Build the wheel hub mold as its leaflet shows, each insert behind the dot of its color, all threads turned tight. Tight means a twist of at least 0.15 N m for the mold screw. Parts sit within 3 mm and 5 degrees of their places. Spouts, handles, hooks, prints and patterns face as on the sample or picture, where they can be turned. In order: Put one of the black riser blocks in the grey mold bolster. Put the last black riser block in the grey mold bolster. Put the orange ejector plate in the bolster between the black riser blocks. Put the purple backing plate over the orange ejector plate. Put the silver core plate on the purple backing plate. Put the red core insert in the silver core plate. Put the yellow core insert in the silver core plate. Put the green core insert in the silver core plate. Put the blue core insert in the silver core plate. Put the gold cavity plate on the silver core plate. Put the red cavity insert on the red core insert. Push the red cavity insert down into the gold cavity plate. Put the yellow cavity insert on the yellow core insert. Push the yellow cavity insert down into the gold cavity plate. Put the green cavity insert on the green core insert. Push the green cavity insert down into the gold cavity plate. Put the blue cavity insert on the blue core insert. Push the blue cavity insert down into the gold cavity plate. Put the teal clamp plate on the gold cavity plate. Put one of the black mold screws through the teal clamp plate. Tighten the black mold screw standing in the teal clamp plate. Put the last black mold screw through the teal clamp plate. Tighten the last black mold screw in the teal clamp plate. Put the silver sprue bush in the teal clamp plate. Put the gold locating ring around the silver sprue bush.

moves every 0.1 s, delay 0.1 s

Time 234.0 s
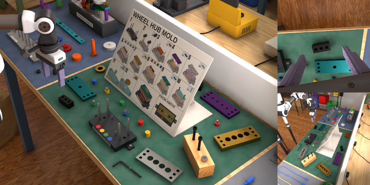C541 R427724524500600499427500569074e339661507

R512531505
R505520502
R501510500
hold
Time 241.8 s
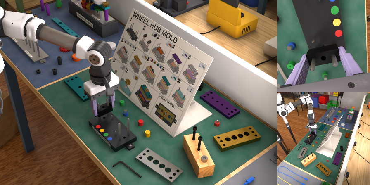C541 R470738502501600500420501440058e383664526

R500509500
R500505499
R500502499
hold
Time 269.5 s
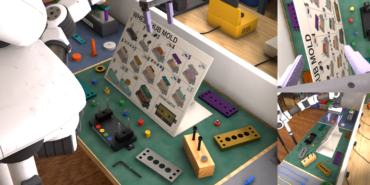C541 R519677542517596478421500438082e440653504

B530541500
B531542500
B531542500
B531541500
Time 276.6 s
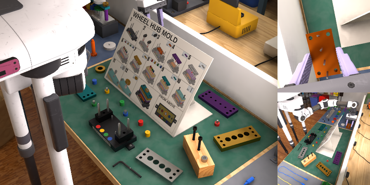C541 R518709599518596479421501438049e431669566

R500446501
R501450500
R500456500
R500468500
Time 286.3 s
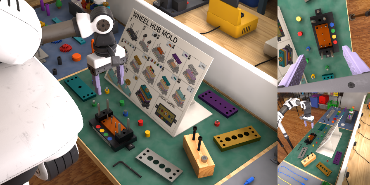C541 R477701491505600494420500439074e389662471

R500491501501500501500
hold
R499500500500500500500
hold
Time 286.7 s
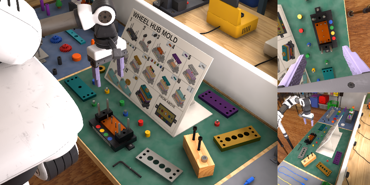C541 R477696491503600496420500439074e391658471

hold
B501498500
B502493500
B503486500
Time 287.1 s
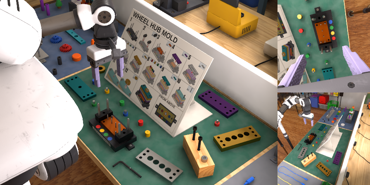C541 R477696491503600496420500440074e390659471

B505480500
B506476500
B507472500
B508467500
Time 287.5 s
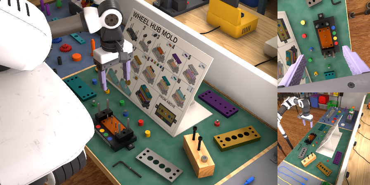C541 R483696486503600496420500440074e396659466

B509464500
B510461500
B510459500
B510457500
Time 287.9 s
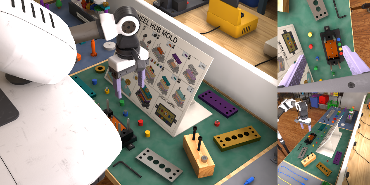C541 R495696476503600496420500440074e408659456

B510457500
B511457500
B511458500
B510459500
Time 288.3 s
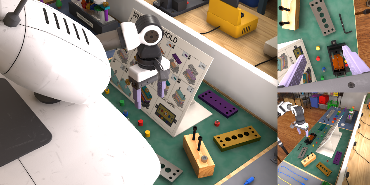C541 R510696464503600496420500440074e423659444

B509461499
B508464499
R500500500 B508468500
B507473500
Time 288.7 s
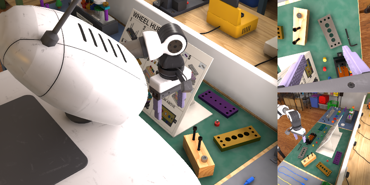C541 R524696453503600496420500440074e436659433

B506477500
B504482500
B503487500
B502493500
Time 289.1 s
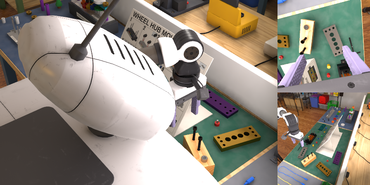C541 R532696447503600496420500440074e445659427

hold
hold
hold
hold
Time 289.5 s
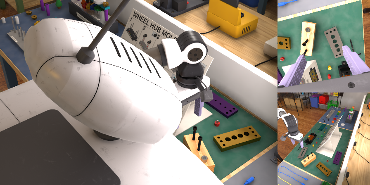C541 R533696446503600496420500440074e446659426

hold
R504500504501500501500
R509500510
R518500519503500502500
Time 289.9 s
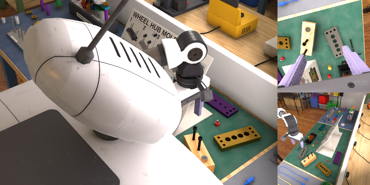C541 R534696446502600497420500440074e447658426

R526501527505500503500
R532502533506500505500
R534502538506500505500
R534505541507500505500
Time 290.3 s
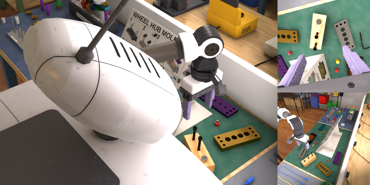C541 R544696457498600502420500440074e459655433

R532510542507500504500
R530515542507500504500
R527519543508500505500
R523523543508500506500
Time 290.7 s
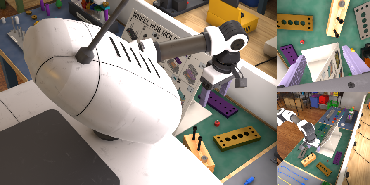C541 R557700474491599511420500440074e477653441

R520527543508500505500
R517530543508501505500
R516532542508501505500
R515532541507500505500
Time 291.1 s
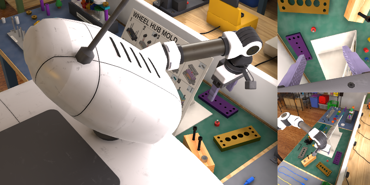C541 R566710492483596522420500440074e492657445

R515532541507500505500
R514532542507500504500
R514533541507500504500
R512533534507501504500
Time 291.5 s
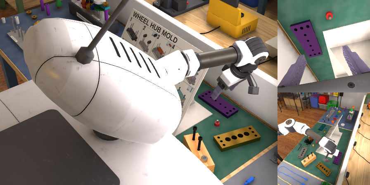C541 R572723510476592531420499440074e507665448

R510531526506501503500
R505524515
R502517506502500499500
R500509502
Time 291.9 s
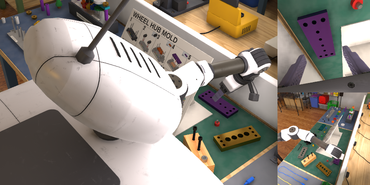C541 R576735521472588537420500440074e519673448

hold
R500501500
hold
R500501500
R498504503
